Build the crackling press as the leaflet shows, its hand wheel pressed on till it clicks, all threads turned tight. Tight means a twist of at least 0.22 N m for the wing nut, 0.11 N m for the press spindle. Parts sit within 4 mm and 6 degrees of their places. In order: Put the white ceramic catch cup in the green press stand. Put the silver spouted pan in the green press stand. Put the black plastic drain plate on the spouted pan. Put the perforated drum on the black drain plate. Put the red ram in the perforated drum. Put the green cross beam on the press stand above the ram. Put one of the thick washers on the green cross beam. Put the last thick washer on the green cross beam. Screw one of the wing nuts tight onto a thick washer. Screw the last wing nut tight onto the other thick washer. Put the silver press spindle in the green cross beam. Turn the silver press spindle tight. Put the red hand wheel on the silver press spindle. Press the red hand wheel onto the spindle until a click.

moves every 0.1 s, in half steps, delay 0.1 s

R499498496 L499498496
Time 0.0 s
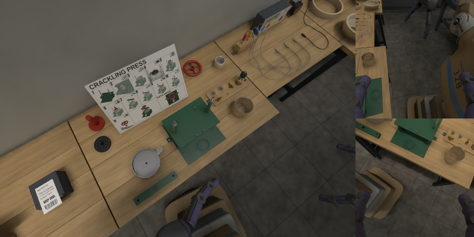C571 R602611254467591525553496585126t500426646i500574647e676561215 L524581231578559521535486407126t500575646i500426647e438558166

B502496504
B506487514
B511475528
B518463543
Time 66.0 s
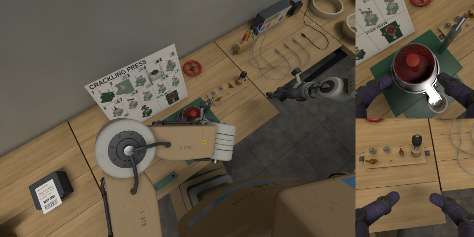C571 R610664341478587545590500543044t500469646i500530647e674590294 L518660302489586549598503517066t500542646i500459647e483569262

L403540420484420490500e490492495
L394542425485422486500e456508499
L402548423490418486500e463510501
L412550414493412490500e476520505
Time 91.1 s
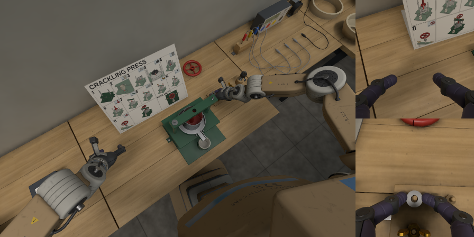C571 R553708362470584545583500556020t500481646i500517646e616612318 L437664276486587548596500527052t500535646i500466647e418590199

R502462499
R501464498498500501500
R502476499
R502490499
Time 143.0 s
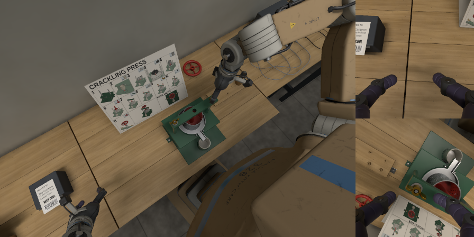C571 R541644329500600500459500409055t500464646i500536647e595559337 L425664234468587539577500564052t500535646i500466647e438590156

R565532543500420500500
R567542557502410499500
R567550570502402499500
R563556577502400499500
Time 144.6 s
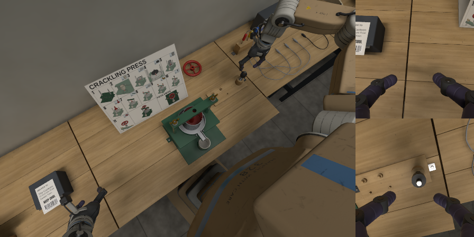C571 R591674382499600499595501531055t500464646i500536647e629587347 L425664234468587538577500564052t500535646i500466647e438590156

R504518499
R501506498502500499500
hold
hold
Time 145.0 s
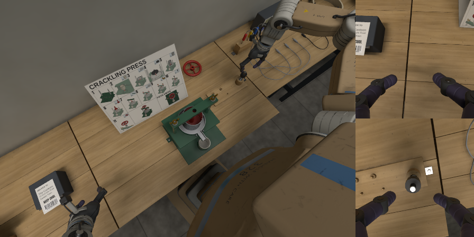C571 R592677382500600500595500532055t500464646i500536647e629588348 L425664234468587538577500564052t500535646i500466647e438590156

hold
hold
R499496496
R498496494
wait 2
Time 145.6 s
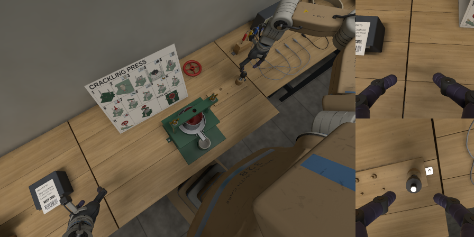C571 R591677382500600500595500532055t500464646i500536647e629588348 L425664234468587538577500564052t500535646i500466647e438590156

hold
R499508498t500505500i500495500e495510504
R499520498e493520506
R499532498t500505500i500495500e490524507
R498536501t500505500i500495500e490524507
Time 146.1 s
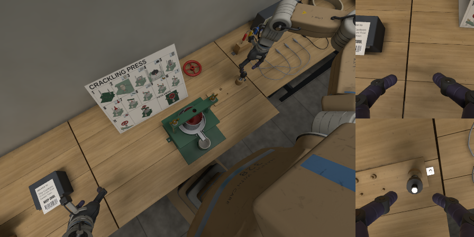C571 R591680382500600500595500532048t500468646i500532647e628591348 L425664234468587538577500564052t500535646i500466647e438590156

R499534498t500505500i500495500
R499530498t500506500i500495500
R501526498t500506500i500494500
R501522498t500506500i500494500e495520504
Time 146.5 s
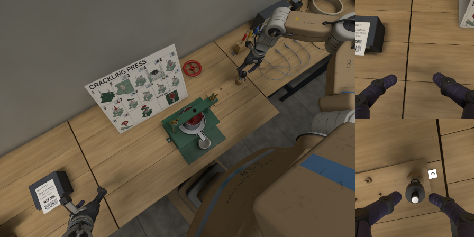C571 R591688382500600500595500532036t500474646i500527647e627594349 L425664234468587538577500564052t500535646i500466647e438590156

R501512498t500506500i500494500
Rt500506500i500498500
R499498498500498500500t500505498i500492497
R501498498t500510496i500482494
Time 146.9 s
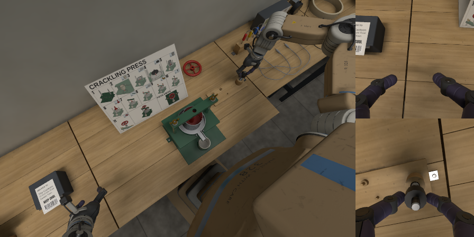C571 R591690382500600500595500532028t500479647i500524647e627596350 L425664234468587538577500564052t500535646i500466647e438590156

Rt500514494i500475490
hold
R501494498t500516494
R499484498
R499474498
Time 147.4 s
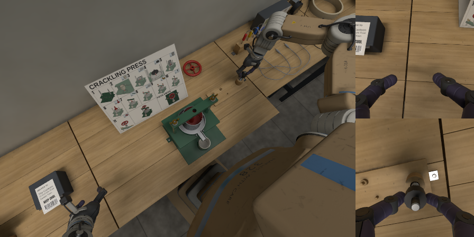C571 R591690382500600500594500533026t500480646i500522646e627596349 L425664234468587538577500564052t500535646i500466647e438590156

R499466498
R501460498
R501458498
R501460498
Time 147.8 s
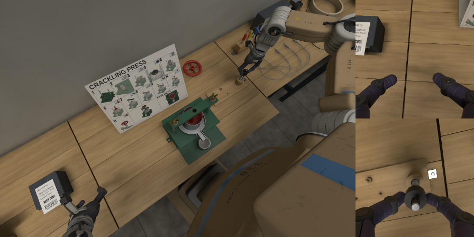C571 R591682382500600500594500533026t500480646i500522646e628593349 L425664234468587538577500564052t500535646i500466647e438590156

R501464498
R501468498
R499480498
hold
